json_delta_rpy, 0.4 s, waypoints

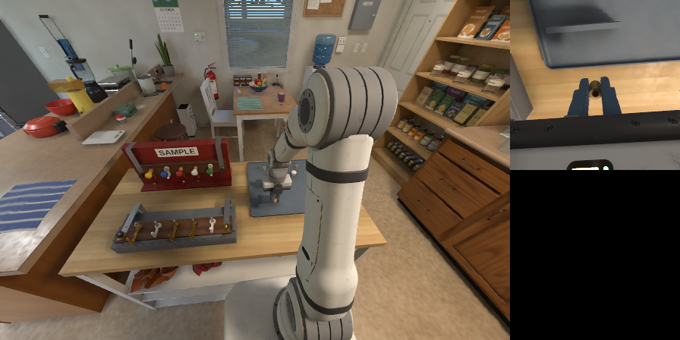R 461 -1 132, 0 -1 -100, -1 -100 1, 15. Base. Camera 6 140 731, 73 -9 -68, -12 -99 0

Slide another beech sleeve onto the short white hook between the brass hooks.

{"arm": {"position": {"x": -14.0, "y": 161.6, "z": 11.9}, "rotation": {"roll": 0.4, "pitch": 0.0, "yaw": -0.5}, "grip": 0.09}, "base": {"forward": 0.1, "left": 0.0, "turn_left": 0.0}}
